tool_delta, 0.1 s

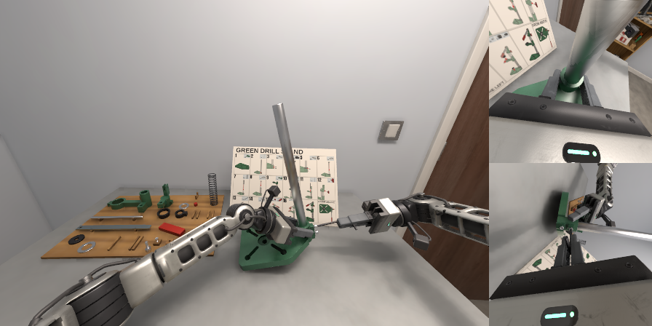R 282 329 376, -96 27 5, -27 -89 -37, 4. L 175 355 385, 89 39 23, 28 -9 -95, 38. Base. Head -5 21. Camera 449, 0 36 93, 100 0 0

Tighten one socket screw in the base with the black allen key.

R500499500500500447496 L502500499500501500463 B500500500 E500500
